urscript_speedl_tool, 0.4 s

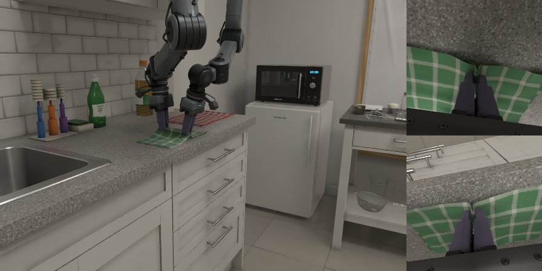R -59 273 1200, -24 96 13, -49 0 -87, 8. L -149 272 1249, 10 99 -5, 49 0 87, 8. Base. Camera 1220, 0 24 97, 100 -1 0

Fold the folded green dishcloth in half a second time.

speedl(in_tool([-0.008, 0.000, -0.031, 0.00, 0.00, 0.00]), a=5) # right
rq_move(244) # right
speedl(in_tool([-0.004, -0.001, -0.031, 0.00, 0.00, 0.00]), a=5) # left
rq_move(243) # left
set_base([0.000, 0.000, 0.000])
